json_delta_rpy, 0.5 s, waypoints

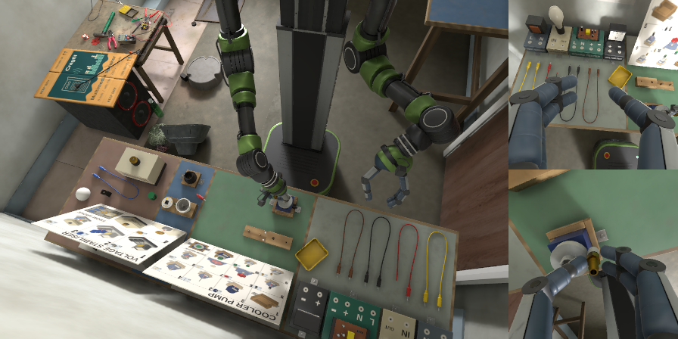R 483 18 897, 0 0 -100, -23 -97 0, 17, tips 0 -16 145, 12 17 146, -12 18 146. L 477 329 1116, 71 0 -71, 0 -100 0, 39, tips 0 29 146, 12 -28 147, -12 -28 146. Base. Camera 784 157 1912, -34 -22 -91, -30 95 -12

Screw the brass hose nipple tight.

{"right": {"position": {"x": 0.0, "y": 0.6, "z": 8.3}, "rotation": {"roll": 0.1, "pitch": 0.0, "yaw": 3.5}, "grip": 0.19, "thumb": {"thumb_x": 0.0, "thumb_y": -7.0, "thumb_z": 0.7}, "index": {"index_x": 0.0, "index_y": 1.0, "index_z": 0.0}, "middle": {"middle_x": 0.0, "middle_y": 0.3, "middle_z": 0.0}}, "left": {"position": {"x": -0.1, "y": 0.1, "z": -0.1}, "grip": 0.32, "thumb": {"thumb_x": 0.0, "thumb_y": 0.5, "thumb_z": 0.4}, "index": {"index_x": 0.0, "index_y": -0.3, "index_z": 0.1}, "middle": {"middle_x": 0.0, "middle_y": -0.7, "middle_z": 0.3}}, "base": {"forward": -0.1, "left": 0.1, "turn_left": 0.0}}
